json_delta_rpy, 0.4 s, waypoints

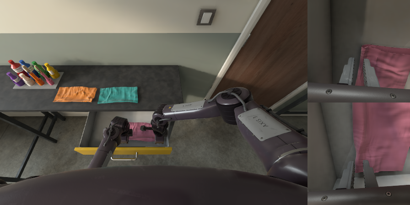R 380 -29 756, -2 0 -100, 100 0 -2, 16. L 381 162 756, -2 0 -100, 100 0 -2, 16. Base. Head 0 57. Camera 125 0 1569, 54 0 -84, 0 -100 0

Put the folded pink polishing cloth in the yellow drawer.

{"right": {"position": {"x": 4.4, "y": -0.3, "z": 35.7}, "rotation": {"roll": 0.0, "pitch": -1.0, "yaw": 0.0}, "grip": 0.17}, "left": {"position": {"x": 3.8, "y": -0.3, "z": 35.4}, "rotation": {"roll": 0.2, "pitch": -1.0, "yaw": 0.0}, "grip": 0.19}, "base": {"forward": -0.1, "left": 0.0, "turn_left": 0.0}, "head": {"pan": 0.1, "tilt": 0.0}}
